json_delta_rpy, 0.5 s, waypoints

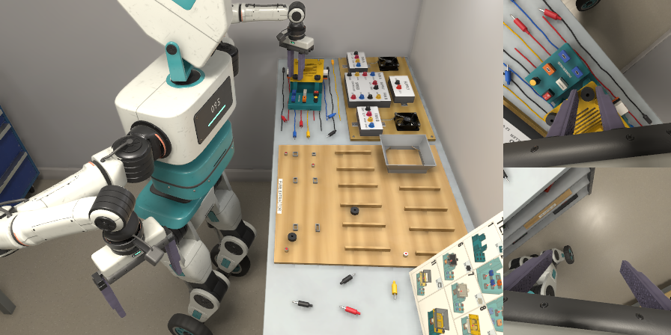R 219 -470 229, 0 0 -100, -40 -92 0, 128. L 160 613 103, 0 0 -100, -97 24 0, 33. Base. Camera 640 -770 993, -33 64 -69, 91 41 -6

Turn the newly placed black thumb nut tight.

{"right": {"position": {"x": 0.0, "y": 0.0, "z": 0.2}}, "left": {"position": {"x": -1.0, "y": 0.0, "z": 0.0}, "rotation": {"roll": 0.1, "pitch": 0.0, "yaw": 15.3}, "grip": 0.13}}
